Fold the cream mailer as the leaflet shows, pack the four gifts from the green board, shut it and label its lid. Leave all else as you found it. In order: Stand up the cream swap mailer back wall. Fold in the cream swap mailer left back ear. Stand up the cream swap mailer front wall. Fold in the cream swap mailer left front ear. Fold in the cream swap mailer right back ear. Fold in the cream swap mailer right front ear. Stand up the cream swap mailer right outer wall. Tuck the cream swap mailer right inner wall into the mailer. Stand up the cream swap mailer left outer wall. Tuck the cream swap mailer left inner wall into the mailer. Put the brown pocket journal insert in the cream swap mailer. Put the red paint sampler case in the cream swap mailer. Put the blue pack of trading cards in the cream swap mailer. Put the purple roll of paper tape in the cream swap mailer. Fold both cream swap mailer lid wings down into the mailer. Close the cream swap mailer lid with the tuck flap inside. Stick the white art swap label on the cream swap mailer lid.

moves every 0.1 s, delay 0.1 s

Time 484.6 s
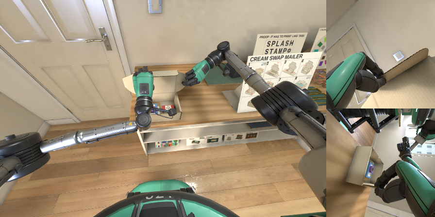C551 R530590367432568527463500407000t514536624i522548624m505552625r490543556l478542551e579555297 L486570353494530595502595470000t515461624i519448626m505448625r488448622l472450609e408575270 E496545

L500509497497500500500t500501500i500499500m500499500r500499500l500499500
L500510498495500500500t500501500i499499500m500499500r500498500l501498500
L500511498493500499500t500502500i499496501m500498500r500498500l501497500
L500512498492500499500i499497500m500498500r500497500l500497500e499499500
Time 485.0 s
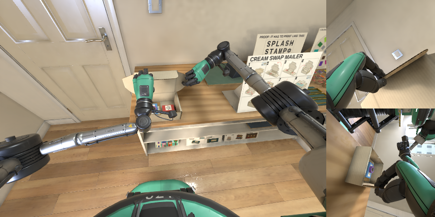C551 R530590367432568527463500407000t514536624i522548624m505552625r490543556l478542551e579555297 L486573352495535593502594465003t515463625i519445627m504445625r487446622l473448609e408576269 E496545

L499512499491500499500t500505500i499493500m500495500r500497499l500494500
L499511499490500500500t500512499i500493496m500489499r500491499l500487500
L499511499488500500500t500519499i501484497m500489498r500485499l499483501
L500512499487499499500t500518500i502481496m500484498r500479499l498481501
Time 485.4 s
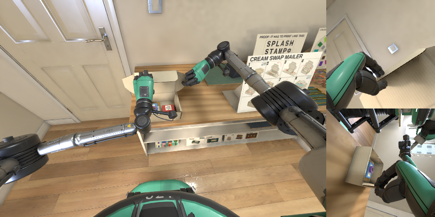C551 R530590367432568527463500407000t514536624i522548624m505552625r490543556l478542551e579555297 L486577351495549587503587451032t515477624i518430624m504429625r487433622l472433609e407575269 E496545

L500511500487499499500t500513500i504477496m500480498r501477498l499485500
L500510501487500499500t500505500i503488499m500484498r501487499l501489499
L499509501488500500500i501499502r500497500
L499508500490500500500i500508503m500498500r500504501l501497500
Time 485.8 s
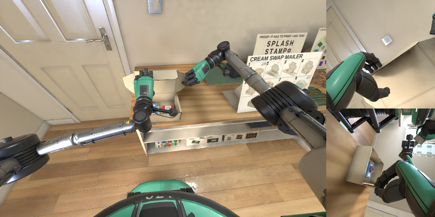C551 R530590367432568527463500407000t515536624i522548624m505552625r490543556l478542551e579555297 L486580350496560580504580440058t514486624i521413623m504411623r488415620l473420609e407575269 E496545

L500507500i500509503m500503501
L498504499i500509502m500508502r500505501
L490496493498500500500i500510501m500509502r500502501e490494497
L480485487497500500500i499510500e480488492
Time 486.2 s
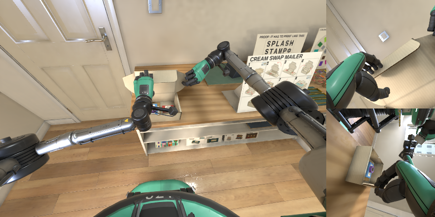C551 R530590367432568527463500407000t515536624i522548624m505552625r490543556l478542551e579555297 L485581349496564577504577436053t514486624i522418626m504417625r488421622l473418609e406575269 E496545

L469475481497500500500i499508500m500505501r500499500e470482486
Rt502519493i498491496m500493496 L462470479496501500500i499505499m500502500e463475479
L453477483495506500500e450464464
L447485490493512500500i500501499e443450448
